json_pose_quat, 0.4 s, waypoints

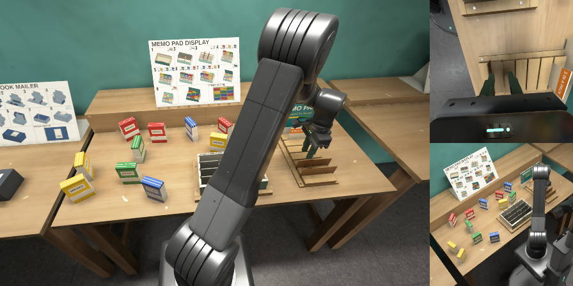R 409 -424 124, 0 1 -100, 100 0 0, 30. Base. Head -6 44. Camera -87 -11 698, 71 -8 -70, -11 -99 0
{"arm": {"position": [0.409, -0.424, 0.124], "rotation": [0.003, -0.706, -0.709, -0.002], "gripper": 0.030}, "base": [0.000, 0.000, 0.000], "head": [-0.110, 0.771]}

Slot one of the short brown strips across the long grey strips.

{"arm": {"position": [0.413, -0.460, 0.124], "rotation": [0.001, -0.706, -0.709, 0.000]}, "head": [-0.108, 0.771]}
